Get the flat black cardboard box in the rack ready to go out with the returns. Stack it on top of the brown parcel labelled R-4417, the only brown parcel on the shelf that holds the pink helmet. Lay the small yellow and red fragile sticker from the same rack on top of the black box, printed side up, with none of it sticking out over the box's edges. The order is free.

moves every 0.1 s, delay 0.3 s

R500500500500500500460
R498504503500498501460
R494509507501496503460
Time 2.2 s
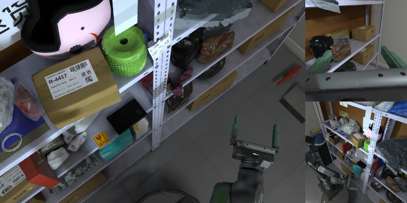C568 R583712322524507597597498476110e520676195

R488517512501493506500
R481524515501490508460
R476528516501488510460
R472531515500488512466
R469531513499488513500
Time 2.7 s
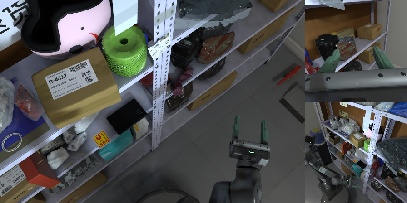C568 R579718325516507598599504484069e522674199

R466531511498487513500
R464531508497488514500
R463530506495489514500
R461529504494489513500
R460529503493489513500
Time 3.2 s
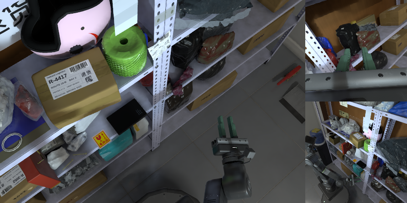C568 R562735332491510599596527506026e531669214

R458528501492489513500
R457527498490490512500
R456526496489491511500
R456525495489491511500
R455524493488492511500
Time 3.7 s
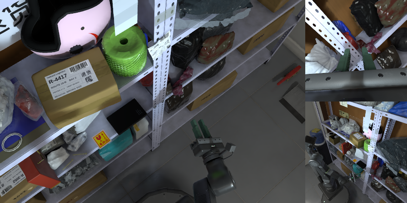C568 R539751333469517593583552518026e538668227

R454523491487492511500
R454521489486492511500
R454520488486493510500
R453518486486494509500
R453518485485494509500
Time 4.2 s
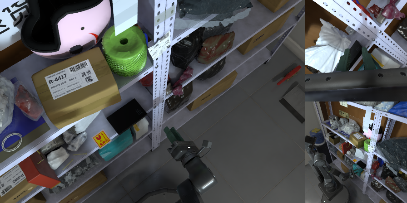C568 R514764329450529582567572515026e538668236

R452518484485494509500
R452518483485494509500
R451517483485495509500
R451517483485495508500
R453516484486495507500
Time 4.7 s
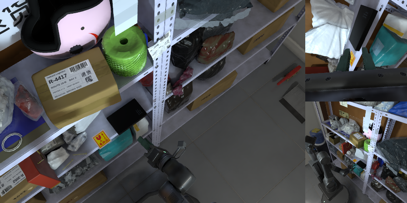C568 R488775321436540566552585500026e532668243

R457514487488496507500
R466512489490497506500
R476509493493498504500
R487505496496499502500
hold
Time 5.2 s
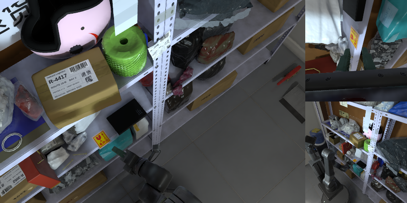C568 R463784313426545550541589480026e518671251

R501499499
hold
hold
hold
hold
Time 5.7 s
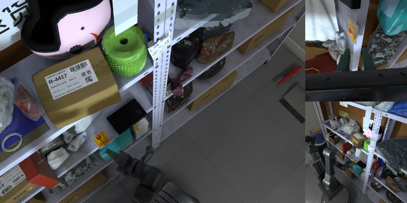C568 R458786311424546547539589476026e513673254

R502499500
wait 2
R501500500500500501500
R501501501501500503500
R501502502503500505500
R500503504505500507500
R500504505506500510500
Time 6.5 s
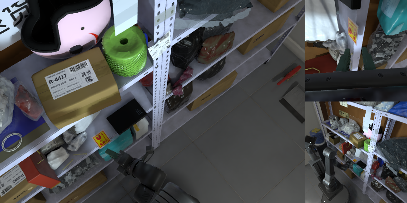C568 R458786311424545547538589476026e513673254

R500505506507500511500
R500505506507500511500
R500505506507500512500
R500505506508500512500
R500504506508500512500
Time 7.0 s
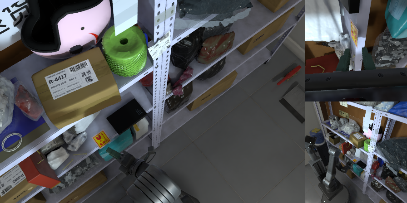C568 R458788313418529550525596485026e501680267

R499504506507500511500
R494503507505500508500
R488501508503500505500
R487500508
R490500507
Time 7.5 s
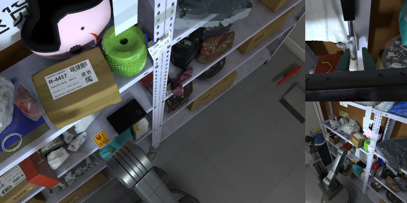C568 R457791317415505552504600498026e485699286

R495499504
hold
hold
hold
R501500500500500500475
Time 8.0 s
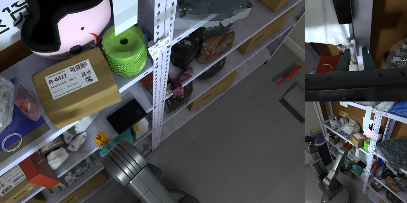C568 R451791321415500552500600500026e481702287

hold
hold
hold
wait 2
R502495499
R502486498
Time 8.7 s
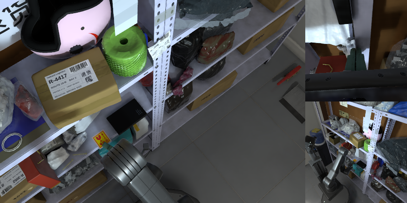C568 R451791321415500552500600500000e481702287

R505479500499500499500
R508476505496500498500
R514479511493500495500
R520486517490500492500
R524491521488500491500
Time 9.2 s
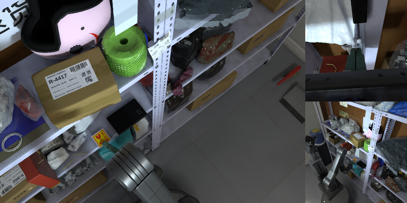C568 R452785321415502552501600499000e486695283

R524493523487500490500
R524493523487500490500
R524492522487500490500
R524492522488500490500
R523493522488500490500
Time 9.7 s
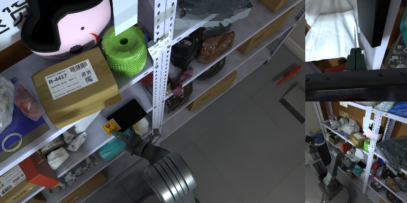C568 R463778332417525549516596478000e512679273

R521496519489500491500
R517499515491500493500
R510503510494500496500
R503508505497500498500
R500508502
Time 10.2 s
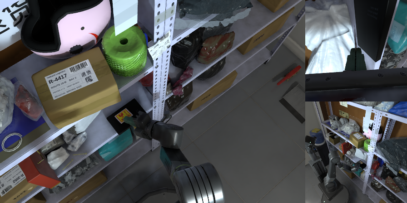C568 R475775344424550541533585458000e528674267

hold
hold
hold
R500500499
R501500499500500500538
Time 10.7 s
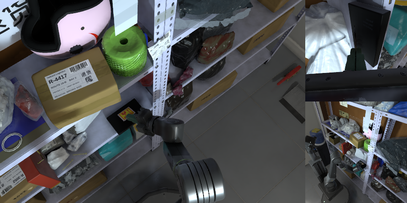C568 R476778347425554539535582454000e529675270

R502500498
hold
R501499498
hold
hold
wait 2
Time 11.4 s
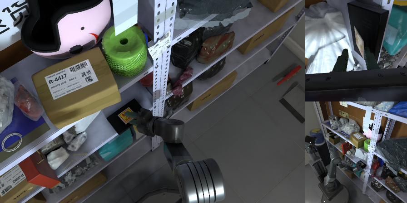C568 R476778346425554539535582454038e530675270

R503499496
R508500490
R512501485501500501500
R514502483503499502500
R512504487505498504500
R507506494508497507500
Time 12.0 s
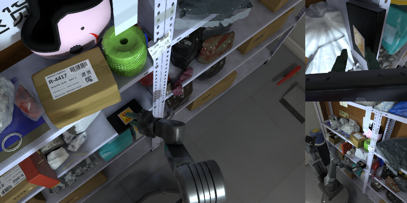C568 R478778344425554539535582454038e530674268

R504508499510497509500
R503509500511497510500
R503508500511497510500
R504508499511497510500
R504508499511497509500
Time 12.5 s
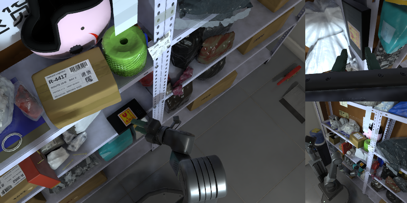C568 R483781339419541541528590466038e531676274

R504508499511497509500
R503507499511496510500
R503507499510497510500
R499506501508498508500
R491504504506498505500
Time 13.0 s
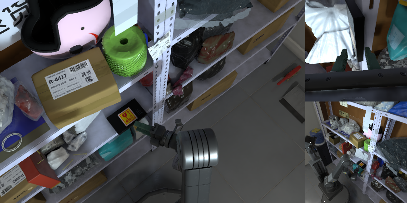C568 R485786339411517543512598487038e531688295

R486502505
R486500505
R490499503
R496499501
hold
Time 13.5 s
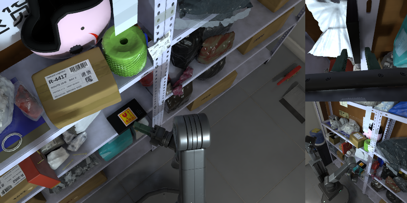C568 R482789341408500540500600500038e529699308

hold
hold
R500500499
R499500499
hold
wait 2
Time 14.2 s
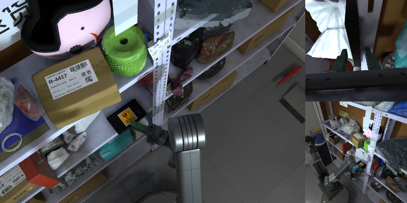C568 R479789342408500540500600500038e526699308

R501499499500500501462
hold
hold
hold
hold
hold
